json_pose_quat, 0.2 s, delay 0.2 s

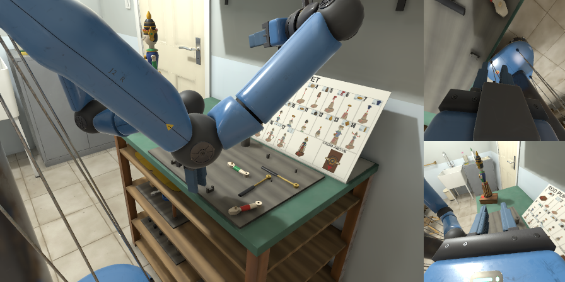R 542 -35 425, -12 95 -27, 99 13 1, 29. L 370 -51 61, 4 -7 -100, -79 -62 1, 29. Base. Camera 190 -667 520, 30 84 -45, 94 -34 0
{"right": {"position": [0.542, -0.035, 0.425], "rotation": [0.450, -0.523, -0.603, -0.401], "gripper": 0.029}, "left": {"position": [0.370, -0.051, 0.061], "rotation": [0.022, 0.898, -0.437, 0.036], "gripper": 0.029}, "base": [0.000, 0.000, 0.000]}

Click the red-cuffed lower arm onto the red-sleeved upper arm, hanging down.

{"left": {"position": [0.378, -0.055, 0.060], "rotation": [0.027, 0.821, -0.569, 0.032]}}
